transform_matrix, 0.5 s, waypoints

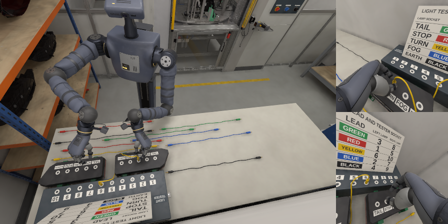R 679 6 190, 15 8 -99, 97 -22 13, 7, tips 15 31 125, 15 62 126, 6 44 74, -10 40 66, -21 39 59. L 579 216 119, 58 -16 -80, -26 -97 0, 1, tips 14 -36 124, 16 -59 126, 7 -45 63, -11 -43 56, -22 -42 51. Base. Camera 836 398 908, -60 -11 -79, -26 96 6
right matrix: 0.206 0.967 0.150 0.679 0.972 -0.219 0.079 0.006 0.110 0.130 -0.985 0.190; gripper: 0.007; thumb: 0.015 0.031 0.125; index: 0.015 0.062 0.126; middle: 0.006 0.044 0.074; ring: -0.010 0.040 0.066; little: -0.021 0.039 0.059
left matrix: 0.769 -0.259 0.584 0.579 -0.206 -0.966 -0.157 0.216 0.605 0.001 -0.796 0.119; gripper: 0.001; thumb: 0.014 -0.036 0.124; index: 0.016 -0.059 0.126; middle: 0.007 -0.045 0.063; ring: -0.011 -0.043 0.056; little: -0.022 -0.042 0.051
base: 0.000 0.000 0.000

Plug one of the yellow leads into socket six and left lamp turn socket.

right matrix: 0.206 0.967 0.151 0.680 0.972 -0.219 0.079 0.006 0.110 0.130 -0.985 0.189; index: 0.015 0.062 0.125; ring: -0.010 0.040 0.065
left matrix: 0.769 -0.258 0.584 0.580 -0.206 -0.966 -0.157 0.216 0.605 0.000 -0.796 0.109; gripper: 0.000; thumb: 0.015 -0.044 0.122; index: 0.017 -0.051 0.123; little: -0.021 -0.041 0.051
